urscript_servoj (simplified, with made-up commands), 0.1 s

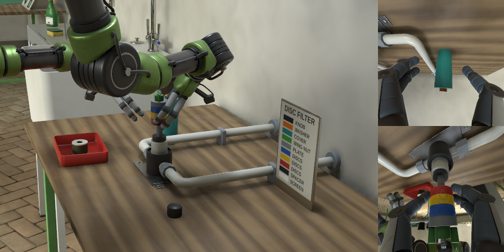R joints -14 13 80 49 -79 147, 474 25 152, -44 32 -84, -57 -82 -2, 37, tips 0 -27 145, 12 27 146, -12 27 146. L joints 2 -13 101 -33 -43 -87, 527 241 114, 57 -25 -79, 41 91 0, 84, tips 0 52 145, 12 -50 146, -12 -50 146. Torso joints 733. Base. Camera -310 -1112 594, 58 75 -32, 80 -60 3
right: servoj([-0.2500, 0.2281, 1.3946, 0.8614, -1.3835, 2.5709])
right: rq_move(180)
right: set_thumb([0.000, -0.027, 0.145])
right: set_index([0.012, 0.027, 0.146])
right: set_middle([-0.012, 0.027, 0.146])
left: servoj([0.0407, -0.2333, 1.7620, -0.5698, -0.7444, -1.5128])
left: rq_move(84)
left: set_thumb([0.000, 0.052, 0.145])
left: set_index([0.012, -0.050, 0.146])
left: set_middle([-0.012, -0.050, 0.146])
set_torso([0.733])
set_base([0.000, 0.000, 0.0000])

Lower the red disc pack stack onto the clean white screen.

right: servoj([-0.2538, 0.2363, 1.3129, 0.8632, -1.3329, 2.5170])
right: rq_move(211)
right: set_thumb([0.000, -0.016, 0.142])
right: set_index([0.012, 0.017, 0.143])
right: set_middle([-0.012, 0.017, 0.143])
left: servoj([0.0318, -0.1501, 1.6301, -0.6361, -0.7293, -1.4188])
left: rq_move(83)
left: set_middle([-0.012, -0.051, 0.146])
set_base([0.000, 0.000, -0.0001])
